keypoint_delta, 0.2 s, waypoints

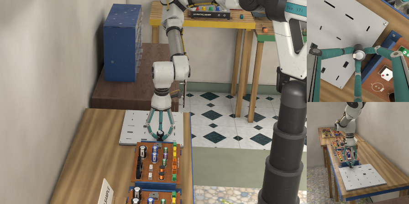R 50 1002 1676, 0 99 11, -4 11 -99, 22, tips 0 -15 196, 13 14 200, -15 9 200. Base. Camera 1033, 1 45 89, 100 -2 0

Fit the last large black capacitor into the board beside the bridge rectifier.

R500497483503484557499507496t500536484i453466469m549471468 B500500500
